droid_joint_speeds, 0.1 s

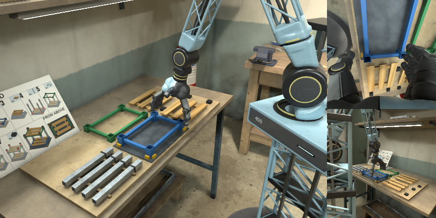R joints 46 22 -6 137 15 6 -9, 365 -397 119, 15 -21 -97, 52 -82 26, 138, tips 0 -88 176, 30 74 178, 0 74 178, -30 74 178. Torso joints 564. Base. Camera 831 584 718, -36 -81 -47, -91 41 -2

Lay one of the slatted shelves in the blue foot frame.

[0.60, -0.04, 0.36, 0.17, -0.08, -0.35, -0.24, 0.20, 0.000, 0.038, 0.001, 0.000, 0.000, 0.000, 0.000, 0.000, 0.000, 0.000, 0.000, 0.000, 0.000, 0.000, 0.000, 0.00]
